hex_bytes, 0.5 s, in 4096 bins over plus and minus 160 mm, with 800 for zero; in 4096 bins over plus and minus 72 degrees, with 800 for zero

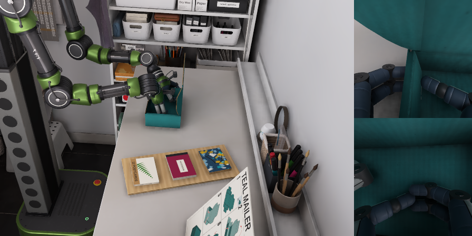R -15 921 1287, 32 94 10, 4 10 -99, 0, tips 0 -6 127, 12 3 130, -12 2 126. L 53 911 1405, 69 72 5, -4 11 -99, 13, tips 0 19 124, 12 -11 129, -12 -10 128. Base. Camera 923, 3 59 81, 100 -5 0

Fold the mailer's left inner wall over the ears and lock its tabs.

800800800800800800FFC8008008008007F07FC8008008007FB800809800800800FEE8008108178007D88138007D980E800800800
